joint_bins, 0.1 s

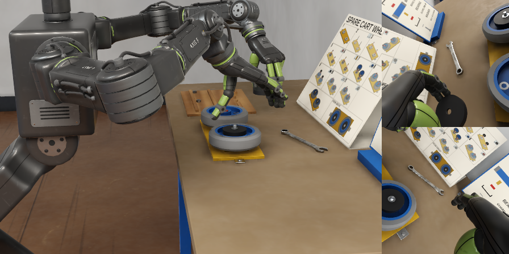R joints 101 66 -84 128 79 -71 42, 425 -195 125, 2 1 -100, 92 40 2, 96, tips 15 -27 114, 21 123 112, 4 125 112, -12 127 108, -30 122 87. L joints 91 47 -82 87 104 -64 -22, 543 168 85, -1 -1 -100, -50 87 0, 51, tips 15 -14 125, 24 -80 125, 6 -80 125, -10 -43 56, -22 -42 51. Torso joints 332. Base. Camera 200 -1458 508, 8 95 -31, 100 -9 -2

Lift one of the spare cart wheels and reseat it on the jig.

127 113 128 128 122 126 139 255 128 128 128 128 128 128 128 128 128 128 128 128 128 128 128 126 123 127 113 131 127 116 98 128 128 128 128 128 128 128 128 128 128 128 128 128 128 128 129 128 128 128
